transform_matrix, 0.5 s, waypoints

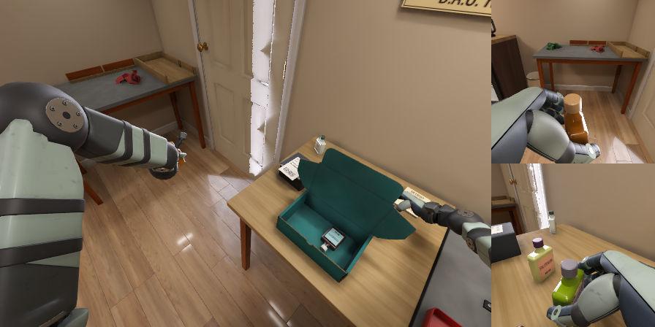R 597 -412 63, 11 76 -64, 99 -14 0, 51, tips 13 10 105, 18 76 107, 3 71 105, -11 72 102. L 635 315 188, 73 -20 -65, -27 -96 -1, 49, tips 13 -8 104, 16 -69 105, 4 -71 106, -10 -71 102. Base. Head 7 45. Camera 137 8 663, 70 9 -71, 12 -99 0
right matrix: 0.089 0.989 0.114 0.597 0.631 -0.145 0.762 -0.412 0.770 0.004 -0.637 0.063; gripper: 0.051; thumb: 0.013 0.010 0.105; index: 0.018 0.076 0.107; middle: 0.003 0.071 0.105; ring: -0.011 0.072 0.102
left matrix: 0.626 -0.274 0.730 0.635 -0.184 -0.962 -0.203 0.315 0.758 -0.008 -0.652 0.188; gripper: 0.049; thumb: 0.013 -0.008 0.104; index: 0.016 -0.069 0.105; middle: 0.004 -0.071 0.106; ring: -0.010 -0.071 0.102
base: 0.000 0.000 0.000
head: 0.122 0.780

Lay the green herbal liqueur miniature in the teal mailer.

right matrix: -0.107 0.992 0.059 0.615 0.799 0.051 0.600 -0.413 0.592 0.112 -0.798 0.153; gripper: 0.038; thumb: 0.013 0.020 0.103; index: 0.018 0.077 0.107; middle: 0.003 0.061 0.104; ring: -0.011 0.071 0.102
left matrix: 0.625 -0.274 0.731 0.634 -0.184 -0.962 -0.204 0.315 0.759 -0.007 -0.652 0.188; gripper: 0.035; thumb: 0.014 -0.022 0.103; index: 0.017 -0.060 0.104; middle: 0.004 -0.066 0.105; ring: -0.011 -0.070 0.102
head: 0.124 0.775
